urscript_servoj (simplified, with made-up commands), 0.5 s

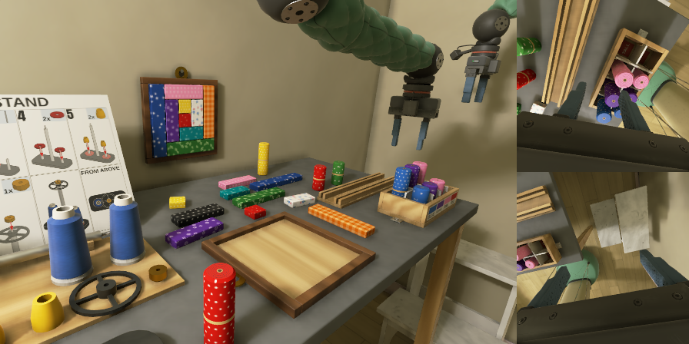R joints -40 126 2 127 89 -40 51, 545 -456 288, 0 0 -100, 0 -100 0, 110. L joints 68 16 -97 105 65 -83 13, 585 -143 169, 0 0 -100, -98 -19 0, 52. Torso joints 913. Base. Camera 232 692 317, 72 -63 -29, -65 -76 5
right: servoj([-0.6954, 2.2024, 0.0387, 2.2117, 1.5537, -0.6960, 0.8988])
right: rq_move(0)
left: servoj([1.1785, 0.2820, -1.6940, 1.8354, 1.1368, -1.4498, 0.2202])
left: rq_move(135)
set_torso([0.913])
set_base([0.000, 0.000, 0.0000])

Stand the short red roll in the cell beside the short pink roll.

right: servoj([-0.6943, 2.2004, 0.0365, 2.2116, 1.5523, -0.6952, 0.8975])
left: servoj([1.1973, 0.3564, -1.6763, 1.6763, 1.1873, -1.3779, -0.0066])
